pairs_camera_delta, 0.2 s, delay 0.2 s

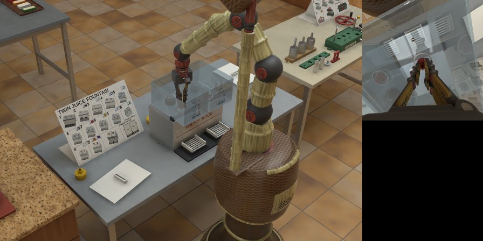R 4 -97 2368, 0 80 60, -93 22 -30, 12. Base. Camera 1616, 1 -79 -61

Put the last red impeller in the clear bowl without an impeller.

position x=+0 y=+8 z=+6 grip=-5
